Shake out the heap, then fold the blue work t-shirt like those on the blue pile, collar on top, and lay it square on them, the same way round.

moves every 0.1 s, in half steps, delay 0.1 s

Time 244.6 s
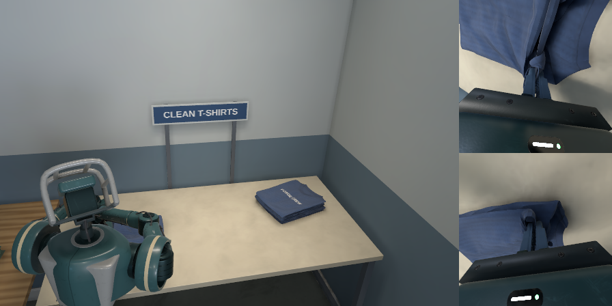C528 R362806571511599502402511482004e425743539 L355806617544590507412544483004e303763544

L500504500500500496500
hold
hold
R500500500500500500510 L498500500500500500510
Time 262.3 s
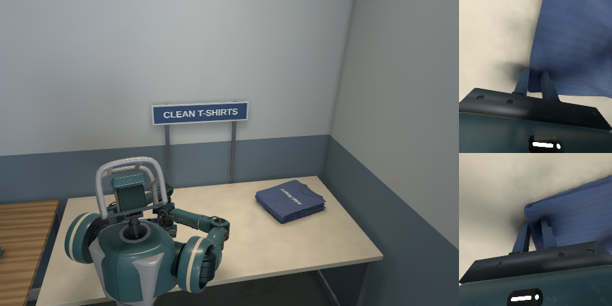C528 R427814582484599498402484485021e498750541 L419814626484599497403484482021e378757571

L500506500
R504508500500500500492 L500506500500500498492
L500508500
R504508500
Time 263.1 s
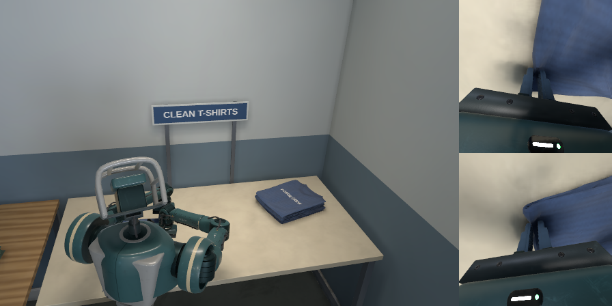C528 R427814582483599498403483485010e498750541 L420814626485599498403485482009e378757571

L498508502
R504508500498500498495 L498508502500500502495
hold
R504508500 L498510500
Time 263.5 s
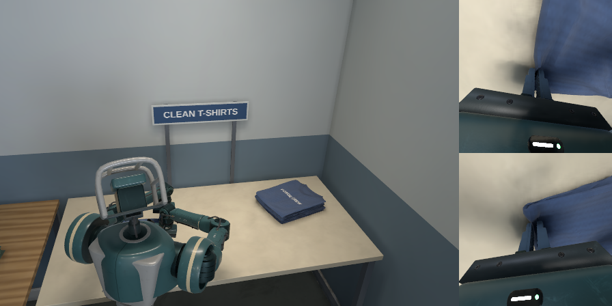C528 R427814582483599498403483485008e498750541 L420814626484599498403484482005e379757572

hold
L496508500
hold
hold
hold
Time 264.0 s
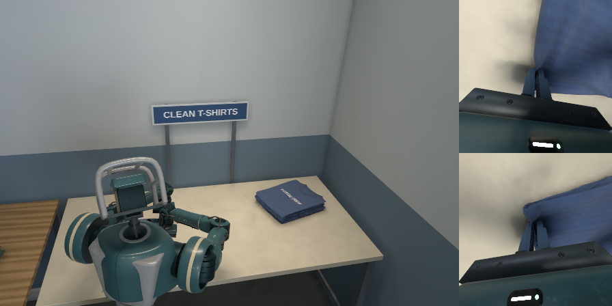C528 R427814582483599498403483485008e498749541 L420813626484599498403484482005e378757572

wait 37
R502500500 L498502500498500498500
R502492500500502496500 L498494500
R500482500 L496484500500500496500
R496472500500500496500 L494472500
R494462500 L492462499500498496490
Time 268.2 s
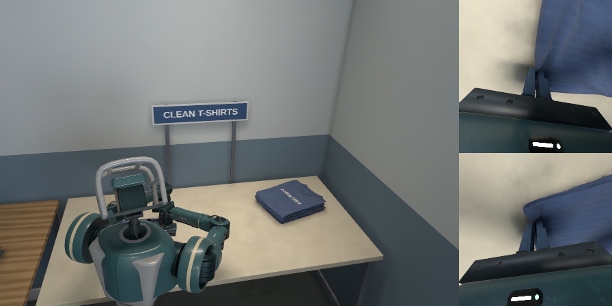C528 R427811582485599498402484486007e498748542 L419812626486599497403486482004e377757572

R492454499500500496500 L492454501500498494500
R492452499 L492454499500500494500
R488454499 L490454499502500494500
R488456497502500498500 L490454499505500492500
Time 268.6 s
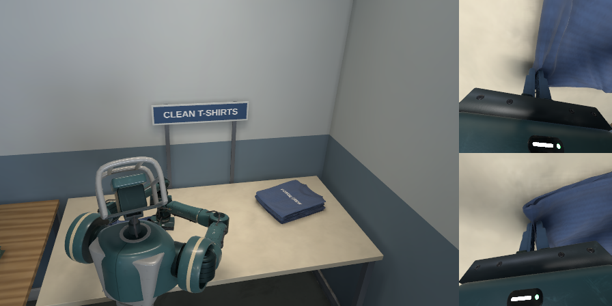C528 R426802582487599499402487485006e497743543 L417802626490599498402490481004e372755572

R486454499504500498500 L488456499505500492500
R486454499504500500500 L486456497502500494500
R484456497504500500500 L484456497502500494500
R484456497504500500500 L482456497502500494500
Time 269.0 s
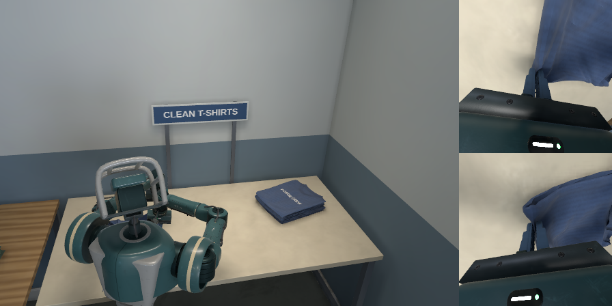C528 R423792582488599501402488485006e495737545 L415793626495600501402495481004e366753573

R482458497504500500500 L482458497505500492500e464478501
R484462497 L484462499505500492500e464474501
R484468497502500500500 L486468497502500494500e472480500
R488476499 L490476497e480484498
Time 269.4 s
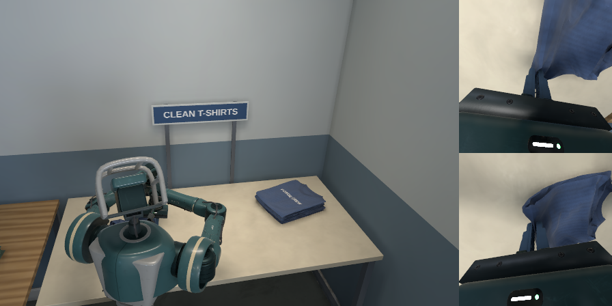C528 R419783581488599503402489485006e493732545 L411783625500600504402501481004e359749573

R492482499502500500500 L492482499500500498500e488486501
Le492492499
L498498500
hold
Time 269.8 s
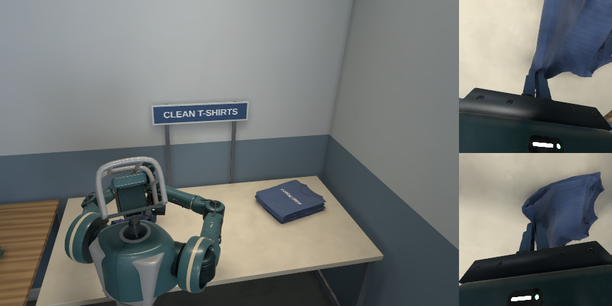C528 R418779581488599505402489485006e492730546 L409779625502600504402503481004e356746573

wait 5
R500498500
R498492500 L500494500502500498500
R496486500 L498486500
R494476498502500500500 L496476500e492482501
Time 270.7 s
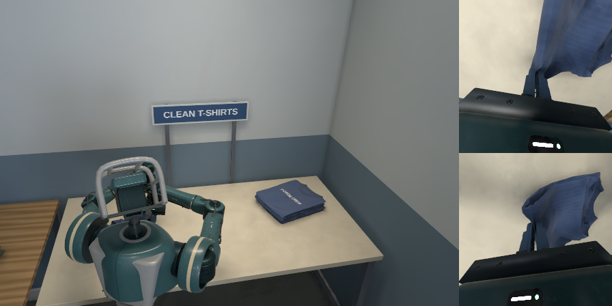C528 R417779581488599505402489485006e492730546 L409779625502600504402503481004e356746573

R494468500 L496468500502500498500e486470503
R496462500502500498500 L494460500e484462503
R496458502 L494456502502500498500e488462503
R496456502 L496454502502498498500e492470501
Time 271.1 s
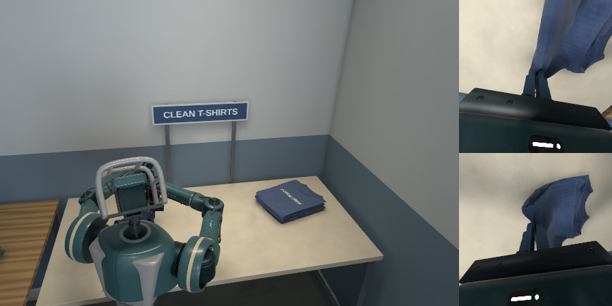C528 R416772581489599506402490485006e490726546 L408772625503600506402504481004e353740573

R496456502502500500500 L496456502502498498500e496468504
R498456502 L498456502504500498500e492464501
R498456502502500498500 L498456504504500498500e496466502
R500456504502500498500 L500456504502500498500e496466500
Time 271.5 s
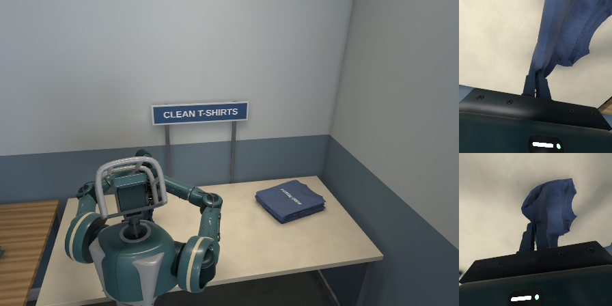C528 R416763581489599507402490485006e489721546 L407763625505600508402506481004e352733574

R500456504 L500456504504498496500e496466502
R502456506504500500500 L500454506506498496500e498470500
R504456506506500498500 L502454506506498494500
R505456508504500496500 L505456508506498494500
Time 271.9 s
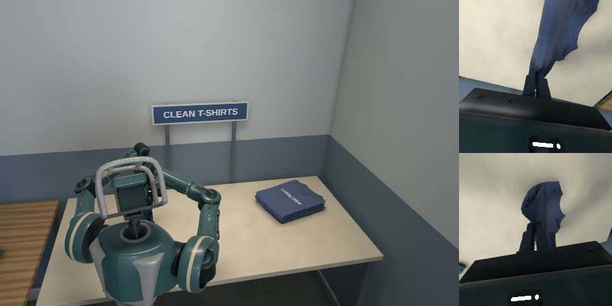C528 R415753582490599509402491484006e487715545 L407753626506599511402509480004e351726574

R507456511504500498500 L505456510506498496500
R509456511504500498500 L505458510508498497500
R513456511504500498500 L507456511508498495500
R509456511506500498500 L507458511508498495500
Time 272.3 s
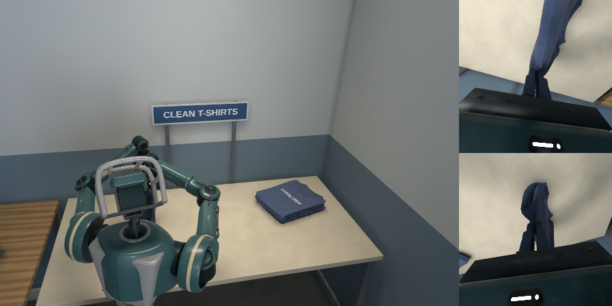C528 R417743584492599512401494484006e486709544 L408743628509598516403513479004e352722574

R511458513506500498500e499462488 L507460513508498495500
R513460515506500496500 L509460513508498495500
R517460515506500496500 L509460513509498493500
R517462515506500496500 L513460515511498493500
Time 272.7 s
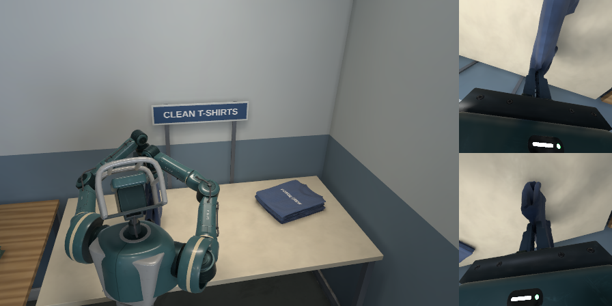C528 R420734587494598517401496484006e486702542 L410734631513597522404518479004e355718574

R521462518508500497500 L515464517513498493500e504480498
R523464518508500497500 L519464516513498493500
R525464518506500496500 L519466516511496493500
R523470516506500498500 L519468516509496493500
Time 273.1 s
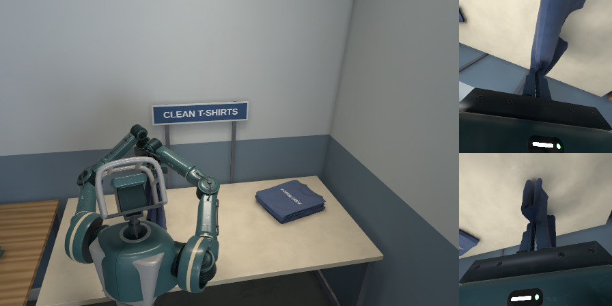C528 R424726591496598522401500484006e486697540 L413726634518594530405525479004e356714574

R521474514506500498500 L517474515508498495500
R517480511504500498500 L511480511508498497500
R511486509502500498500 L508486507506500496500
R504492504502500498500 L504492504
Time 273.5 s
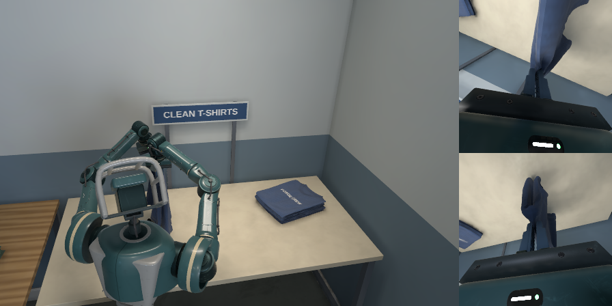C528 R429720594497597525401501484006e487695539 L417720637521591536407530479004e359712574

L502498502
hold
hold
hold
